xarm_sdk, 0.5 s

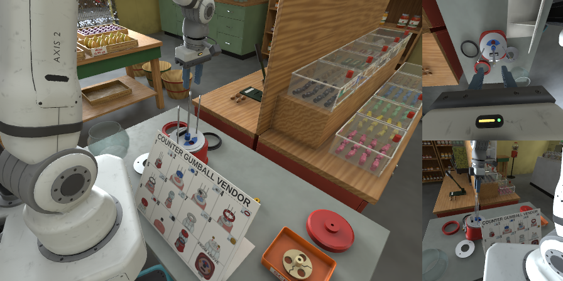R 433 305 399, -6 14 -99, -93 -38 0, 40. Base. Camera 191 -361 722, 34 70 -63, 91 -42 2
arm.set_servo_cartesian([433.0, 305.2, 399.4, -180.0, 8.9, -67.9])
arm.set_gripper_position(310)
base.move(0.0, 0.0, 0.0)

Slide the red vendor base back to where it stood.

arm.set_servo_cartesian([430.3, 304.5, 381.3, -180.0, 8.9, -68.3])
base.move(0.1, 0.0, 0.0)
